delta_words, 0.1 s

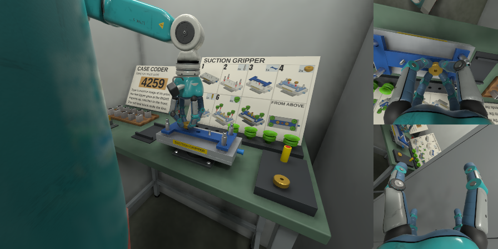R 424 -45 -132, -13 16 98, 97 -20 16, 126, tips 0 -73 123, 72 0 123, 0 72 123, -72 0 123. L 2 163 389, -1 100 -1, -91 -1 -41, 21, tips 0 17 123, 17 0 123, 0 -17 123, -17 0 123. Base. Head 59 23. Camera 255, 0 40 92, 100 0 0

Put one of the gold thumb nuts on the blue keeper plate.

R right 0 L right 0 cw 20 open 1t500502500i502500500m500498500r498500500 B500500500
